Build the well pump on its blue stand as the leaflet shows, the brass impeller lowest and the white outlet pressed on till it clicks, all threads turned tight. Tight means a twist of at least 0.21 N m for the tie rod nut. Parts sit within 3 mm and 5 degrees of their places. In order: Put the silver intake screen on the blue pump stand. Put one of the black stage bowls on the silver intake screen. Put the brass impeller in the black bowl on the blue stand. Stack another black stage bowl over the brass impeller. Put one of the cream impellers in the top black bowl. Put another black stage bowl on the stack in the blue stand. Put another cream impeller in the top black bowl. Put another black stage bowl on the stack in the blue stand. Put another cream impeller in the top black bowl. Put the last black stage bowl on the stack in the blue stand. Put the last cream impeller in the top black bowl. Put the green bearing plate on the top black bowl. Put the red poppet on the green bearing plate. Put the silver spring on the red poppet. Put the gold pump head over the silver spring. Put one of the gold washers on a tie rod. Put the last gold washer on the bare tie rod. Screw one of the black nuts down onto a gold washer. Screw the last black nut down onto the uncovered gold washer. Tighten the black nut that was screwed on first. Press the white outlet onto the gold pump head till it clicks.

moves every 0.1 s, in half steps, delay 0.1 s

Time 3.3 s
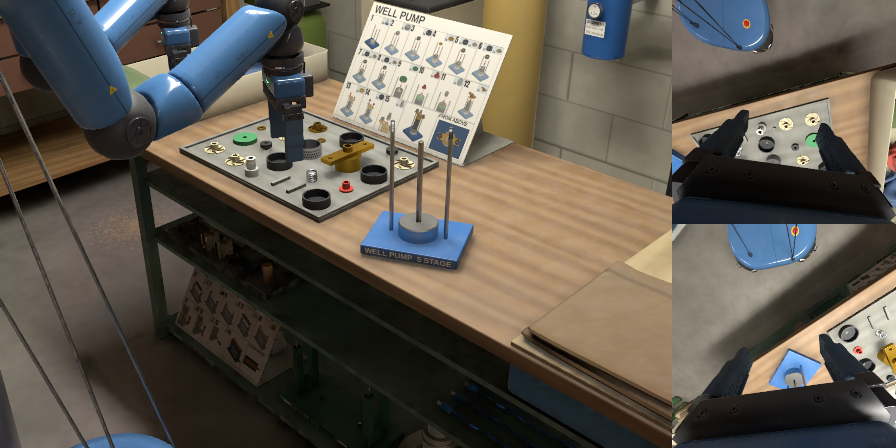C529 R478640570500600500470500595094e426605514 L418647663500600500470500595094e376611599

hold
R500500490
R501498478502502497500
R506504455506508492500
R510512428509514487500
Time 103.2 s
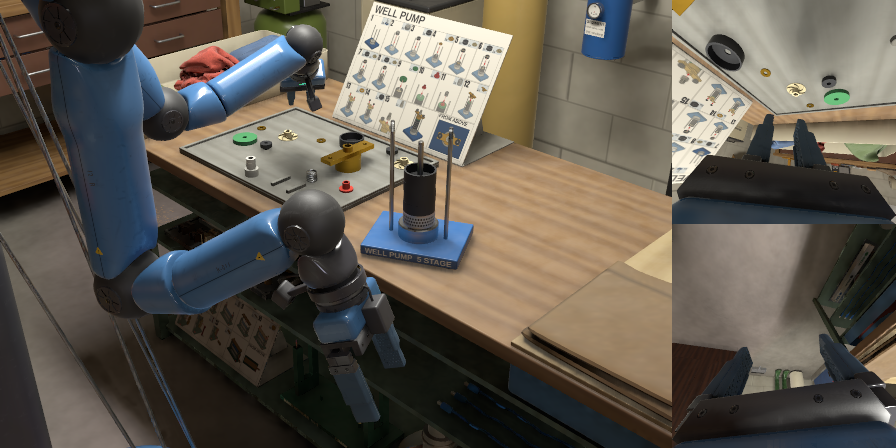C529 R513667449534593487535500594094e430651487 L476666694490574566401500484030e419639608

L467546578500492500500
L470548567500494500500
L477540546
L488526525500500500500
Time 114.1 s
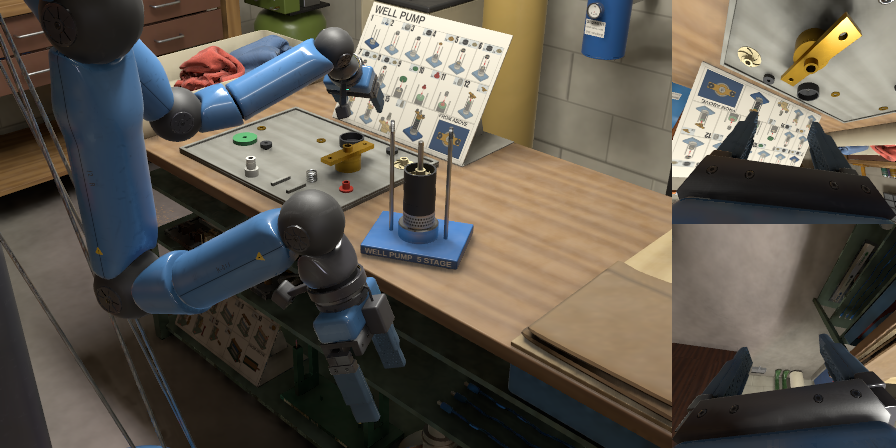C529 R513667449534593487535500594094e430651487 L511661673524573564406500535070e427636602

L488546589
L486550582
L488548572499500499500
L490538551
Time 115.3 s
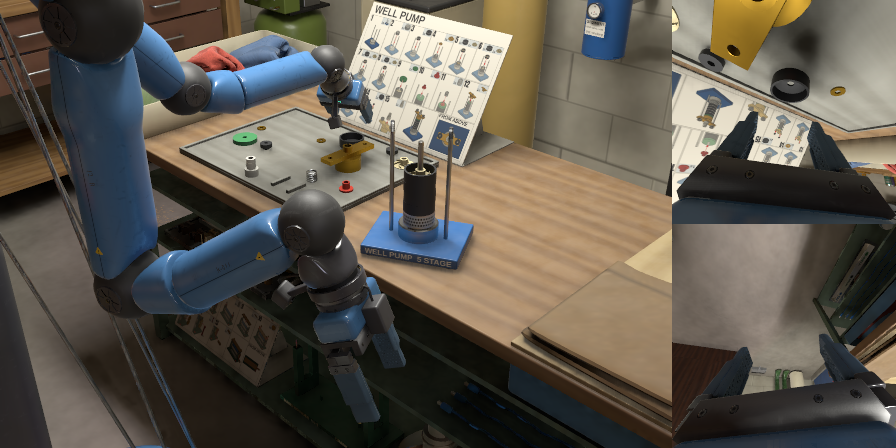C529 R513667449534593487535500594094e430651487 L507678700523574563406500534070e429630616

L499542501
L499552499
L499544499
L500528500
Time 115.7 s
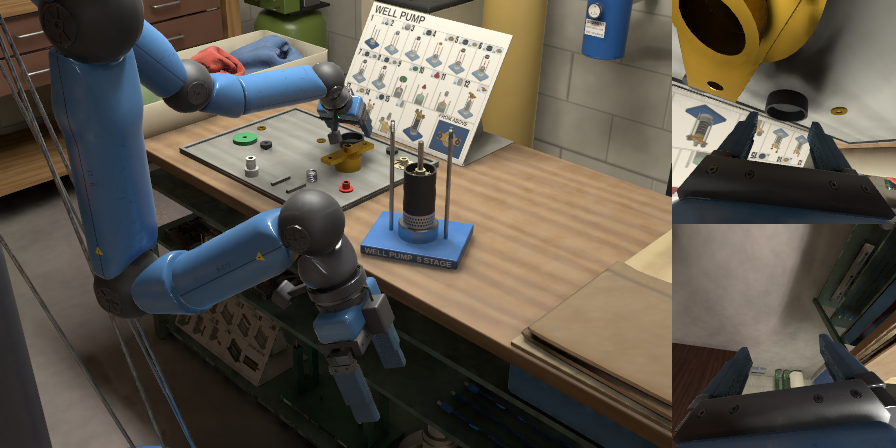C529 R513667449534593487535500594094e430651487 L507688700523574563406500534070e430629616

L500512500
hold
L499500499
L499500499500500500482
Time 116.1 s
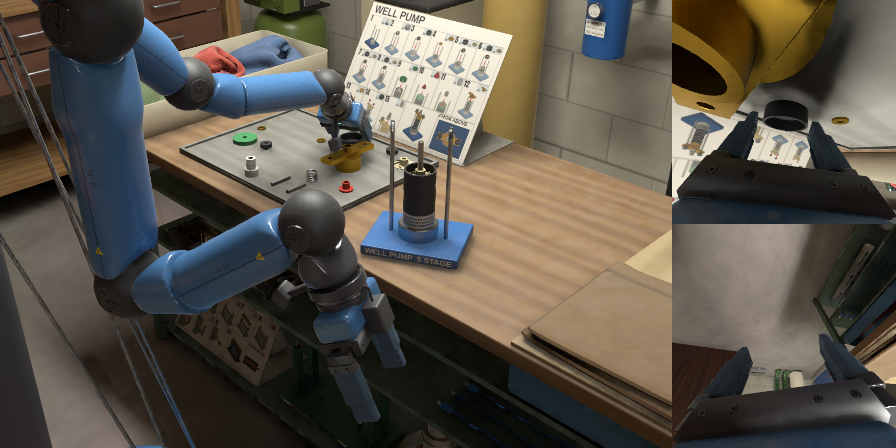C529 R513667449534593487535500594094e430651487 L507691700523574563406500534070e430628617

L500500500
hold
hold
hold
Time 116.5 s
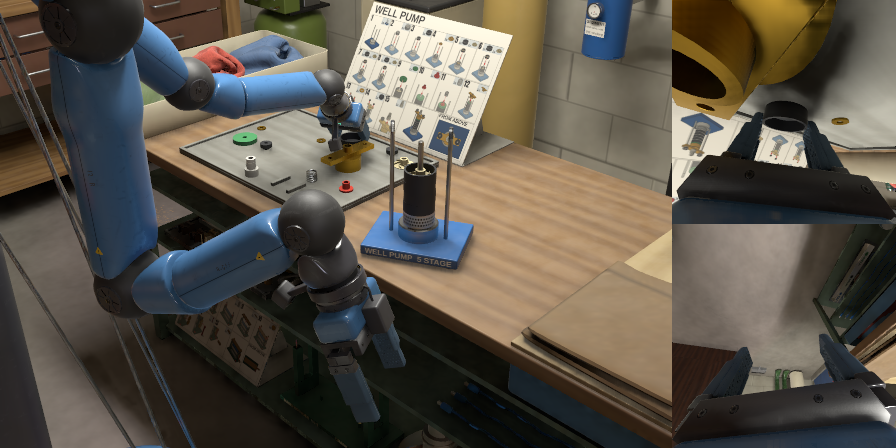C529 R513667449534593487535500594094e430651487 L507691700523574563406500534057e430628617

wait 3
L500484500
L500468497
L502452487
L505440473
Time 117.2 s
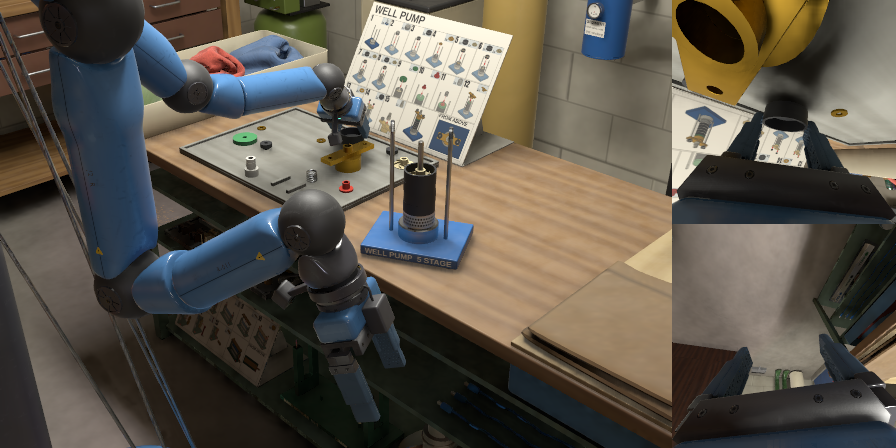C529 R513667449534593487535500594094e430651487 L507686699523574563406500534057e430629616

L513436447500502500500
L521440423499504501500
L521446411
L521448409500502500500
